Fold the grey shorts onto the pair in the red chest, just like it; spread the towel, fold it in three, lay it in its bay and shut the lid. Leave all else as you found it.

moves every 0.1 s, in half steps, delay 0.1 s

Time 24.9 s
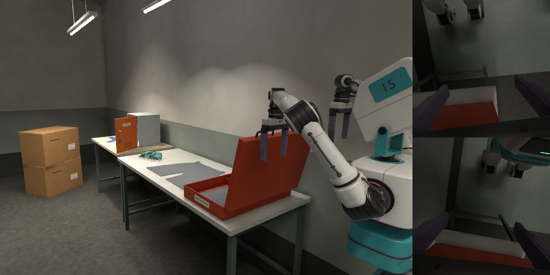C512 R656566553500600500423500436128e726526552 L575582526500600500423500436128e575528453

hold
L494494497502496502500
L488488489505492507500
L479478482508488514500
L470470476509482518500e497492463
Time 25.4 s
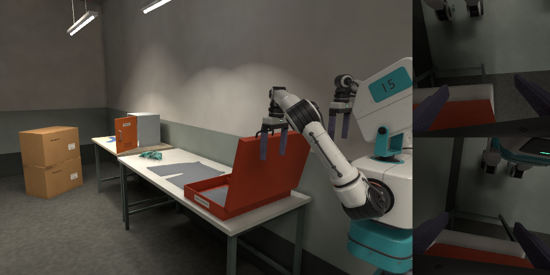C512 R656566553500600500423500436128e726526552 L573579524494600503427498432128e576527449

L467466473510478520500e491498462
L465466473510478520500e493498462
L465466473510480520500e499496465
L467464473510480520500e503494466
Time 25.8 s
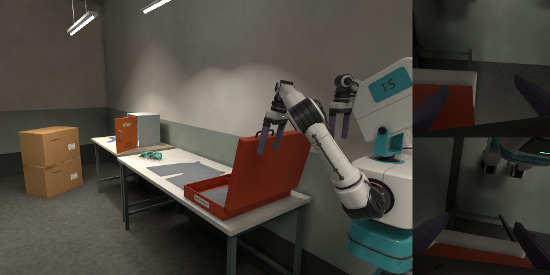C512 R656566553500600500423500436128e726527552 L565571518478597509440494420128e575526440

L467464471510480520500e500498469
L465464471510480520500e499498471
L465466471510478520500
L467464471510478520500
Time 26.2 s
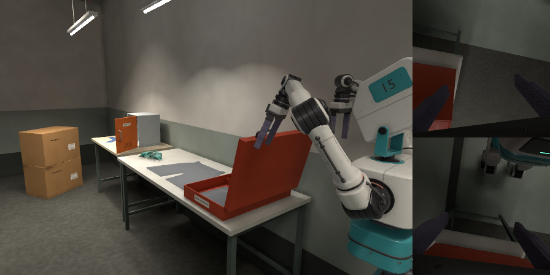C512 R656566553500600500423500436128e726526552 L557563512461591512455492411128e575525433

L467464471510480520500e500500478
L465464471508480520500e498502481
L465464471511478518500
L467462469510478520500
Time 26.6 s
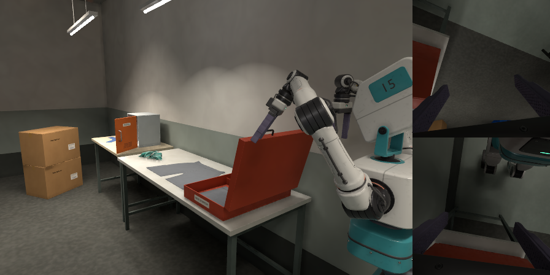C512 R656566553500600500423500436128e726526552 L549555505446583512471495404128e576525428

L467462469510480520500
L467464469510480520500e498504487
L470470474509482518500e493506493
L477476481506486513500
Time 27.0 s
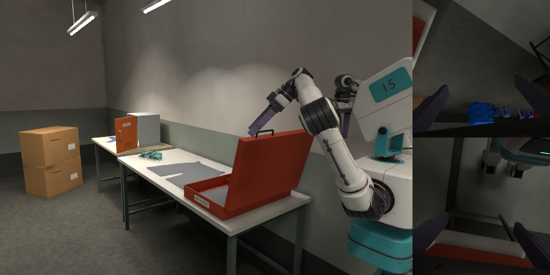C512 R656566553500600500423500436128e726527552 L543547499433573508487499401128e576525424

L488484488502492509500
hold
hold
L498500500
B500500502
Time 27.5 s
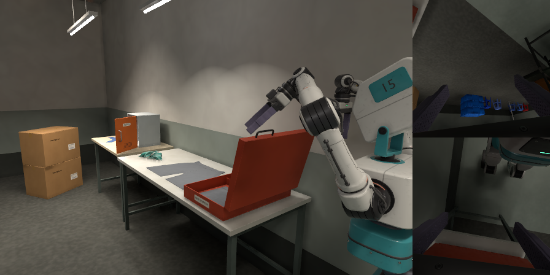C512 R656566553500600500423500436128e726527552 L541545497430571507490500400128e577525423

B500500508
B500500516
B500500525
R498500500 B500500532
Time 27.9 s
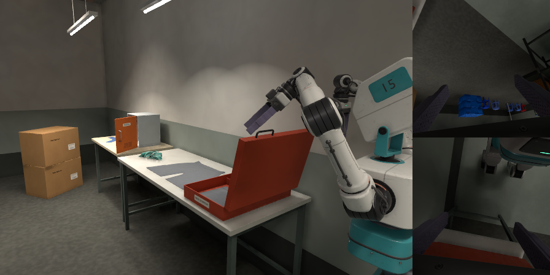C512 R653566552500600500425500434128e722527555 L540545492429571504494500400128e579525419

L500500498500498500500 B500500539
B500500546
B500500553
B500500559
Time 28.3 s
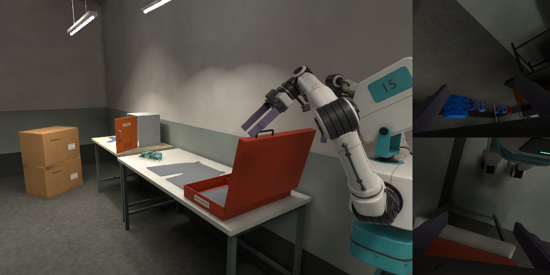C512 R641566549500600500435500424128e708526561 L537545474429571494508500400128e586525406

B500500564
L500500498 B500500569
B500500572
R498500498 B500500575
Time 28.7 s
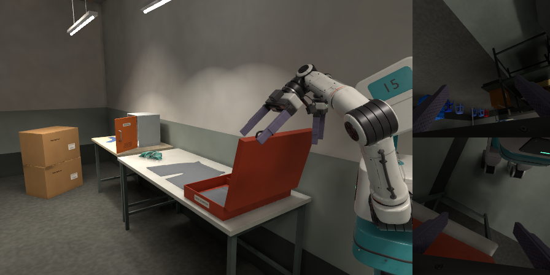C512 R624566541500600500451500413128e686526566 L537545446432571480528500404128e599525389

B500500578
B500500580
B500500580
B500500580
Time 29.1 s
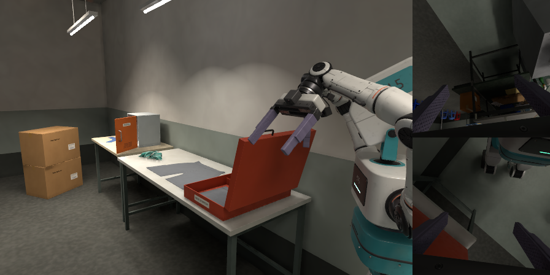C512 R606566526500600500474500403128e660526566 L545545413439571464550500414128e619525373

B500500579
B500500578
B500500575
B500500572
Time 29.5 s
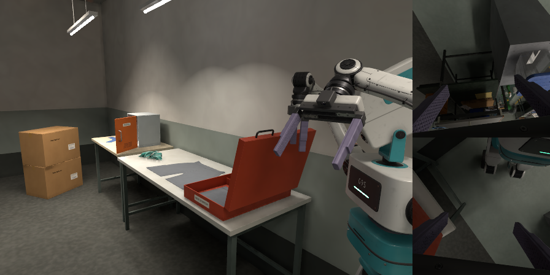C512 R592566508500600500499500400128e635526559 L560545383449571450570500428128e642525362

L500500500 B500500568
B500500563
R500500502 B500500557
B500500551
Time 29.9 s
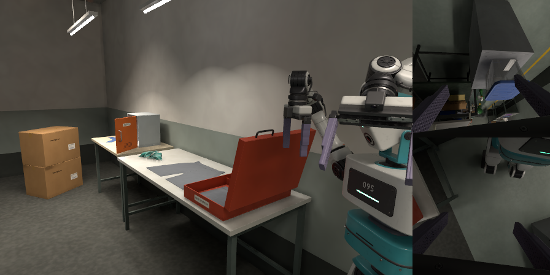C512 R584566490500600500519500402128e616526550 L579545362461571441583500444128e663525358

B500500545
L500500502 B500500538
B500500531
L498500502 B500500523
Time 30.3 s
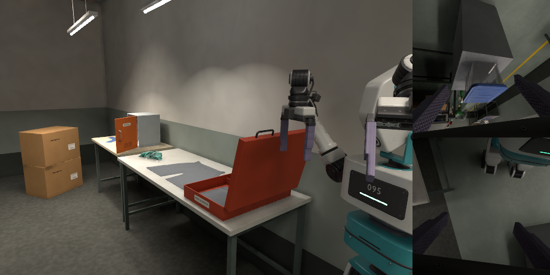C512 R581566478500600500532500405128e606526542 L593545350469571436590500456128e675525358

R502500502 B500500515
L498500502 B500500507
B501500505
B505500511
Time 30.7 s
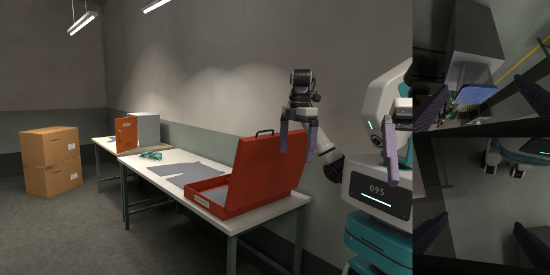C512 R581566475500600500536500407128e603527540 L597545347472571435591500460128e678525358

B510500520
B514500530
B518501539
R498500498 L502500498 B521501548
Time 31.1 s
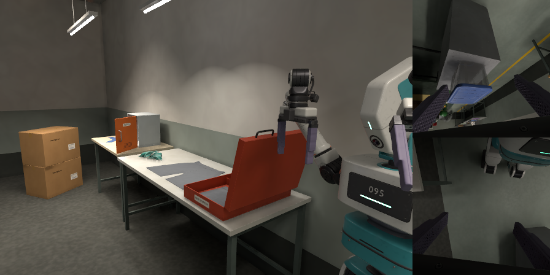C512 R576566466500600500542500409128e591527532 L601545341476571433594500466128e682525357

B524501555
B528502562
L500500498 B531502567
B532502571
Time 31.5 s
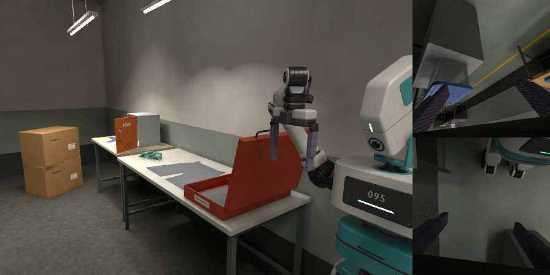C512 R566566444500600500558500419128e569526509 L614545325489570430599500484128e691525354

B533502575
B534503577
B535503578
B535502578
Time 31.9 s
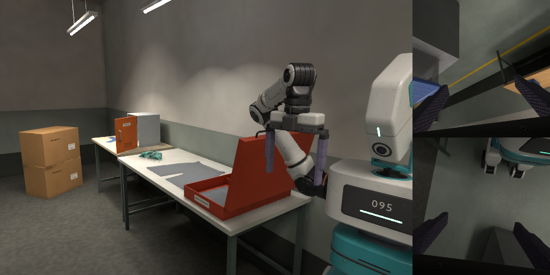C512 R560566412500600500575500434128e547526476 L634545307505571429600500507128e702525355

B534502576
B533502573
B531502569
B529502564
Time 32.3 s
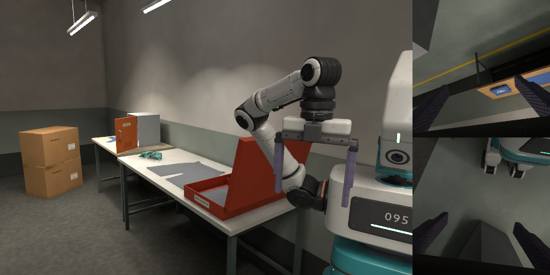C512 R561566380500600500589500454128e533526440 L658545295522571433595500530128e712525357

B526502558
B523501552
B519501544
B516501535
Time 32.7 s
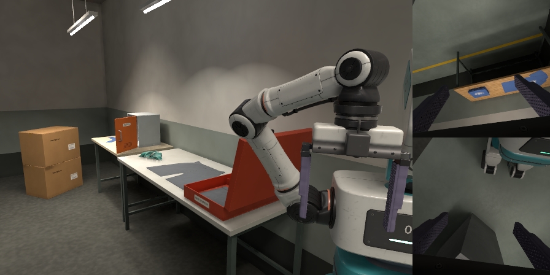C512 R567566356500600500595500470128e529526413 L677545290533571437589500546128e720525360

L498498502 B512500526
R500500502 B507500516
R497500504 L496500501 B503500507
hold
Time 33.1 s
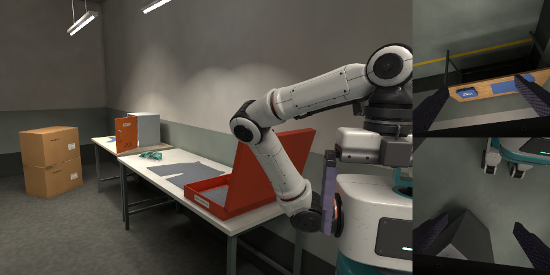C512 R570566347500600500597500477128e529527403 L684545289537571440585500553128e721525362

hold
hold
hold
hold
B500500496
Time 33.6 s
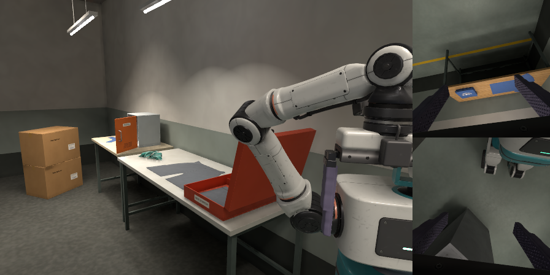C512 R570566348500600500597500477128e529527404 L684545289537571440585500553128e721525362

B500500489
B500500480
L498500500 B500500471
B500500463
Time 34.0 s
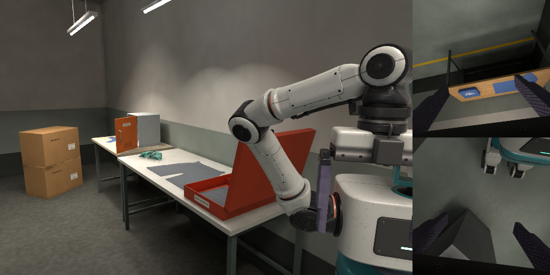C512 R567566351500600500596500472128e528527410 L679545287535571438587500549128e718525357

R498500502 B500500456
L498500500 B500500449
B500500442
B500500437
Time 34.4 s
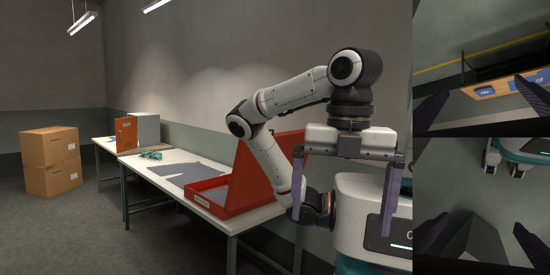C512 R558566361500600500591500459128e528527427 L659545281525571434593500536128e707525344

B500500432
B500500428
B500500424
B500500422
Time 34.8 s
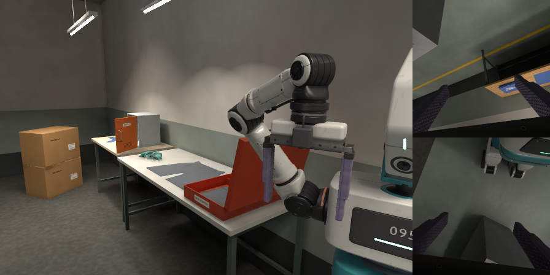C512 R548566379500600500580500440128e533527450 L629545279511571430599500515128e689525329

L498500502 B500500421
B500500421
B500500421
B500500423
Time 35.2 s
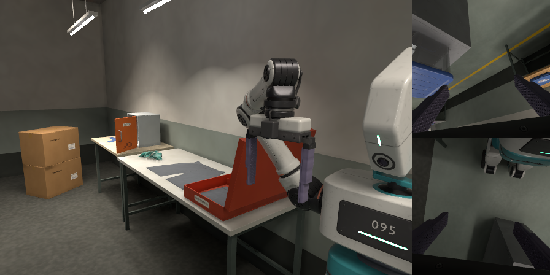C512 R541566401500600500563500422128e545527473 L595545285493571430599500490128e666525318

B500500425
B500500428
B500500433
L502500498 B500500438
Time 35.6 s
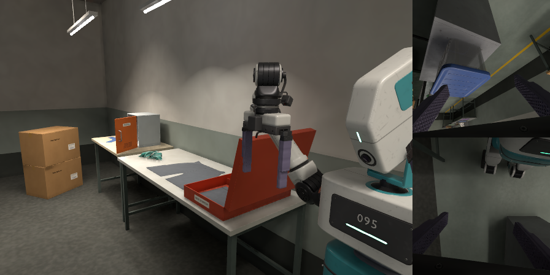C512 R540566422500600500543500410128e560527492 L566545297477571433594499467128e643525314

B500500443
B500500450
B500500457
B500500465
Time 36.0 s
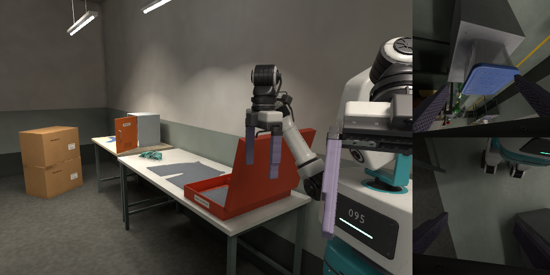C512 R543566438500600500527500404128e573527503 L547545310466571438588499452128e627525313

R500500498 B500500473
L500500498 B500500481
B500500490
L502500498
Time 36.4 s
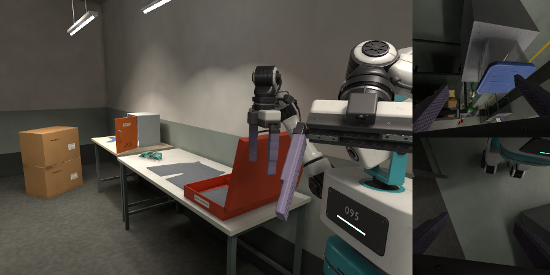C512 R545566445500600500520500402128e578527506 L539545317461571441584500445128e621525314

hold
hold
hold
hold
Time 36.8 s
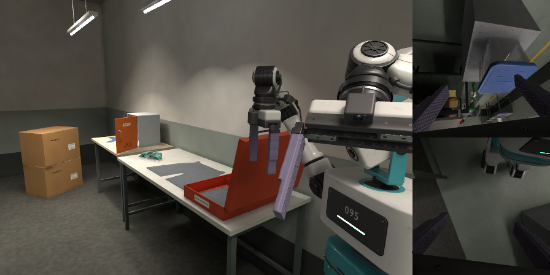C512 R545566445500600500520500402128e578527506 L540545316461571441584500445128e621525313

B502500500
B507500500
B515500500
B523500500
B531500499
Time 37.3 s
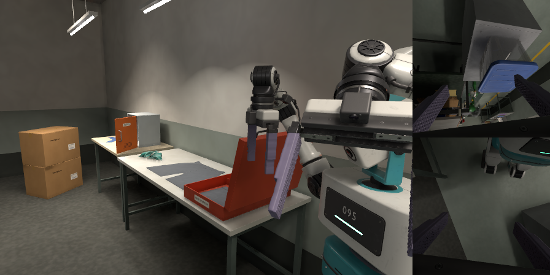C512 R541566444500600500520500402128e572527505 L536545316461570441584500445128e615525312

B539500499
B546500499
B551500500
B556500500
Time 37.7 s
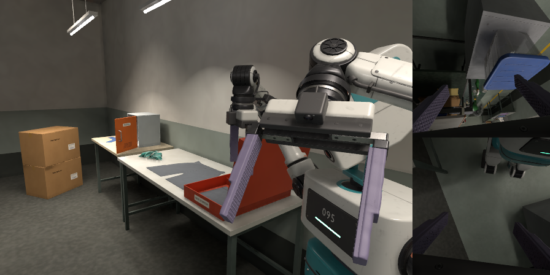C512 R523566440500600500520500402128e553527501 L517545312461571441583500445128e595525308

B560500499
B564500499
B567500499
B568500499
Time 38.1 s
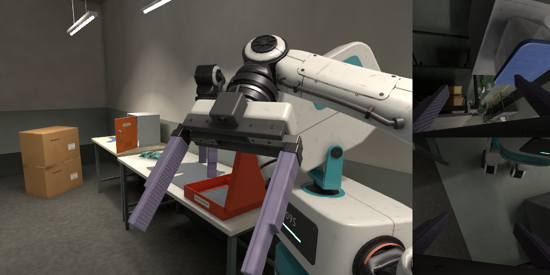C512 R495566435500600500519500402128e525527496 L490545307461571441583500445128e567525303

B568500499
B567500499
B566500499
B564500499
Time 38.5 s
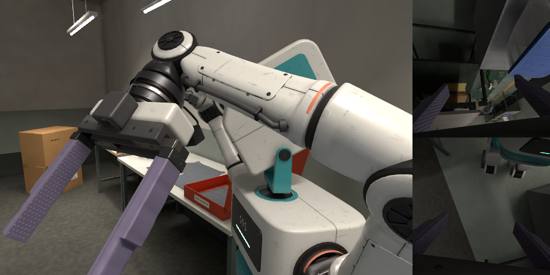C512 R465566429500600500519500402128e496527490 L459545301461571441583500444128e537525297

B560500500
B555500500
B550500499
B545500499
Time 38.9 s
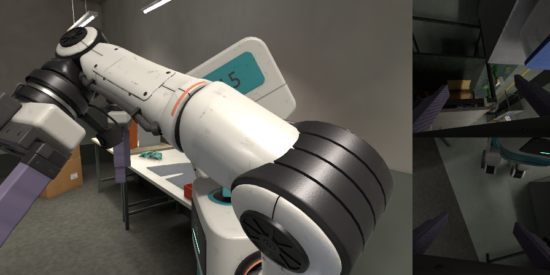C512 R439566425500600500519500402128e471527485 L433545296461571441583500444128e512525292

B538500499
B530500500
B522500500
B515500500
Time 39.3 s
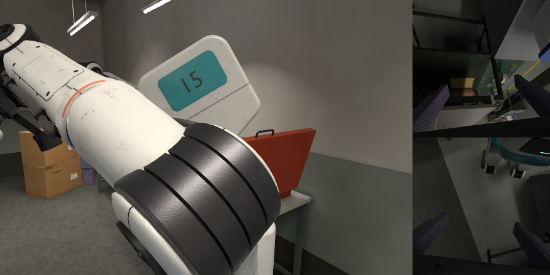C512 R424566422500600500519500402128e457527482 L417545293461571441583499444128e498525290

hold
B503500498
B507500494
B514500489
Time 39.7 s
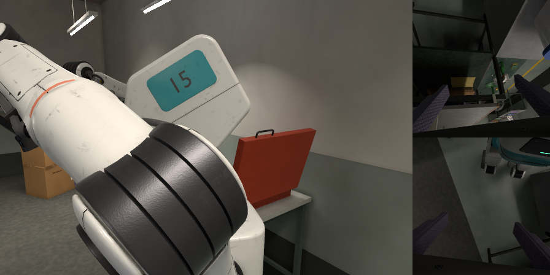C512 R421566422500600500518500402128e455527482 L414545293460571441583500444128e494525289

B520499483
B526499478
B532499474
L498500502 B538499470
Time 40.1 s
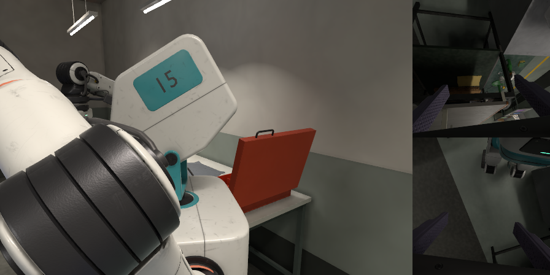C512 R414566425500600500513500401128e450527484 L399545298457571444579500439128e477525289

B542499465
R498502502 B547499461
B551498458
B555498454
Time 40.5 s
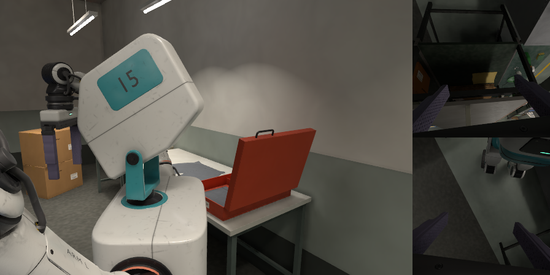C512 R398566433500600500501500400128e441527488 L369545308451571449572500431128e444525291

B559497451
B562497448
B565497446
L500500502 B567497444
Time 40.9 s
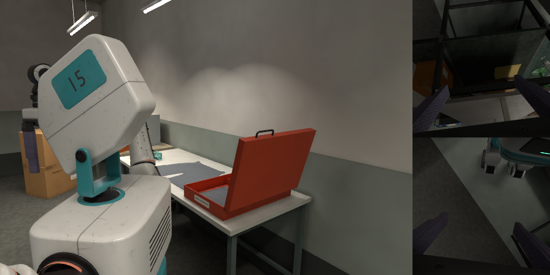C512 R379566447500600500486500401128e430527495 L331545328444571457560500420128e401525300

B569496443
R500500502 B570496442
B571496441
B571496441
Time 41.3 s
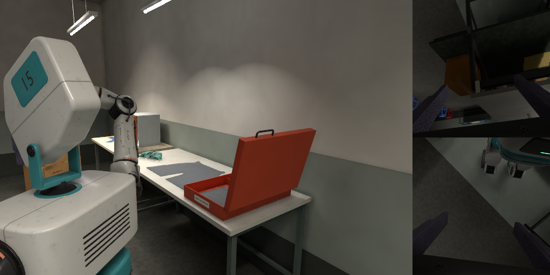C512 R360566467500600500468500405128e418527505 L292545358437571468545500411128e355525318

B571496441
B570496442
B568496443
B566497444
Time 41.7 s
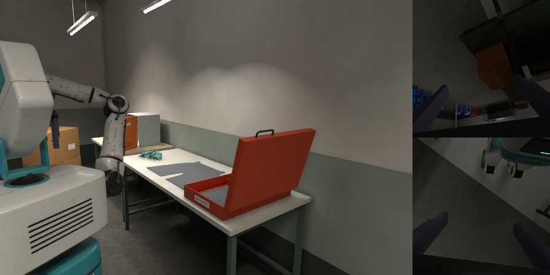C512 R345566490500600500451500413128e409527516 L257545396432571480528500404128e313525344

B564497446
B562497449
B559497452
B554498455
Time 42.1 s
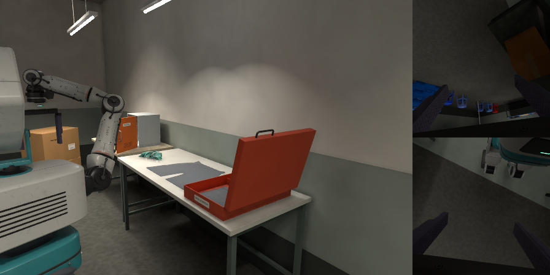C512 R335566513500600500438500422128e403527528 L233545434430571491512500401128e280525374

B550498458
B546498462
B541499466
B535499470
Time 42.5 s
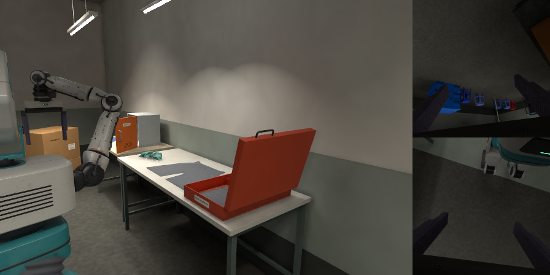C512 R330566531500600500428500430128e399527537 L219545467429571500499499400128e259525399

B530499475
B524500480
L500500498 B519500484
R498498498 L499500496 B513500489
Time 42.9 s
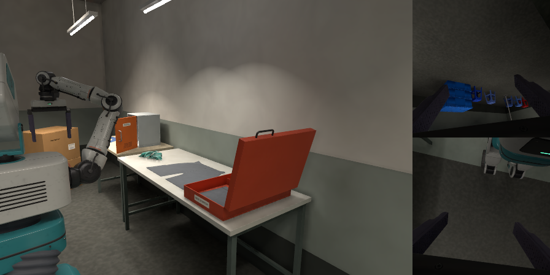C512 R328566542500600500423500436128e398527542 L213545486429571505492499400128e248525414

L501498496 B507500494
B504500499
B510500500
B522500500
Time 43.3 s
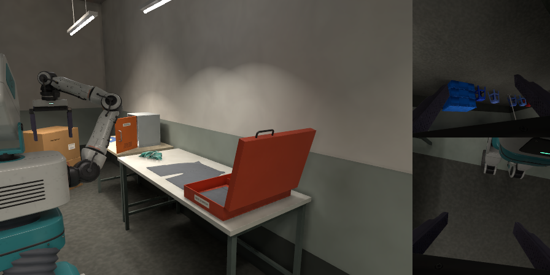C512 R328566545500600500422500437128e396527544 L212545490429571507490500400128e246525417

B534500500
B544500500
B552500500
B558500500
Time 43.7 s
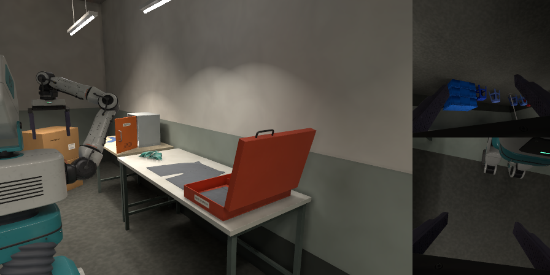C512 R317566557500600500422500437128e385527559 L201545502429571507490500401128e234525432

B562500500
B563500500
B563500500
B560500500
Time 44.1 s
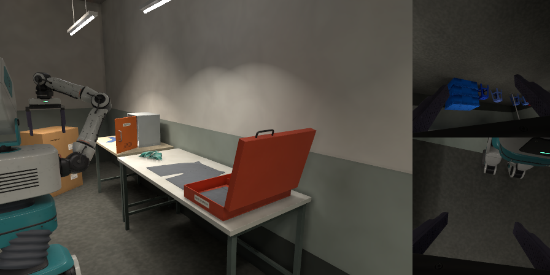C512 R299566579500600500422500437128e367527581 L183545524430571507490500400128e216525453

B555500500
B548500500
B540500500
R503500496 B530500500
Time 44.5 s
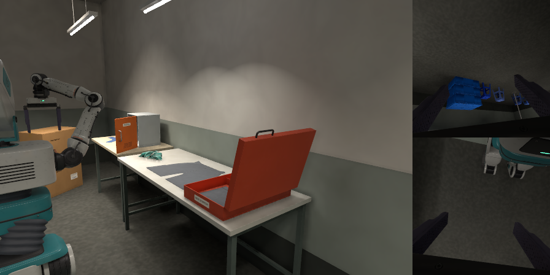C512 R284566598500600500422500437128e353527598 L168545543430571507490500400128e202525471

B519500500
B508500500
B503500497
B504500492
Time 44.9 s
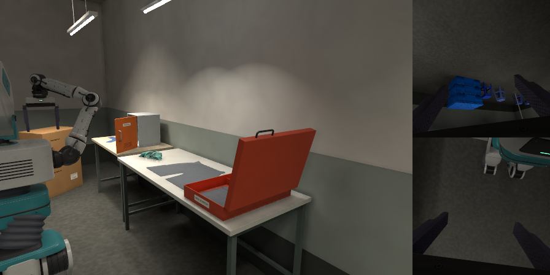C512 R280566603500600500422500437128e350527602 L164545549430571507490500400128e199525475

B507500485
B512500478
L499502504 B516500471
B519500465
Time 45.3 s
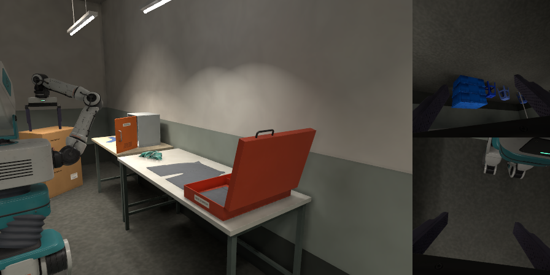C512 R283566607500600500419500441128e353527602 L164545558430571511485500401128e194525485

B521499459
B524499453
R502500502 B527499448
R502500502 L502500502 B529498443
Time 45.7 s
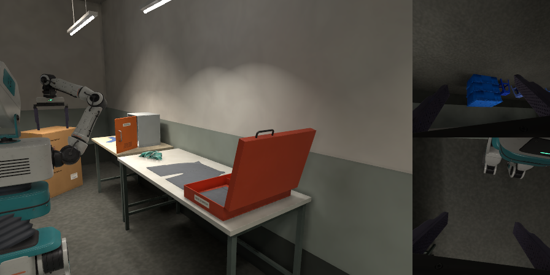C512 R290566616500600500412500453128e359527602 L166545584432571520471500404128e185525509

B531498439
B534498434
B536498430
B537497427
